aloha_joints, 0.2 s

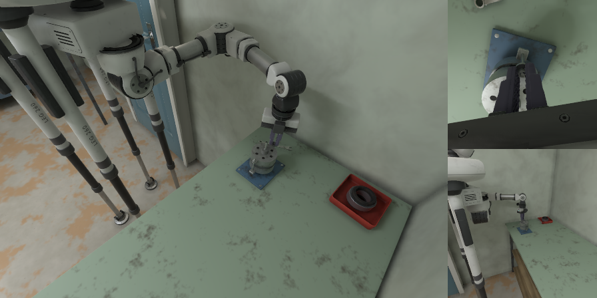R joints -71 95 89 110 85 89 -139, 691 133 109, 0 2 -100, 98 17 0, 9. Torso joints 622. Base. Camera 751 -406 624, -29 61 -74, 90 44 1
[-1.242, 1.666, 1.560, 1.920, 1.487, 1.562, -2.423, 0.09, 0.622, 0.000, 0.000, 0.000]

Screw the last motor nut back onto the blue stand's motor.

[-1.246, 1.648, 1.552, 1.924, 1.506, 1.569, -1.910, 0.07, 0.624, 0.000, 0.000, 0.000]
